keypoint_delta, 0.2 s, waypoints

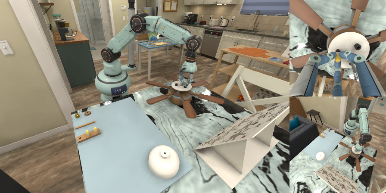R 275 418 761, 1 100 0, -19 0 98, 10, tips 0 -12 146, 11 6 146, -12 7 146. Base. Camera 574, 0 57 82, 100 0 0

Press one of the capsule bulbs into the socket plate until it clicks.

R500506500501500496499500504t500522487i474485480m528483478 B500500500
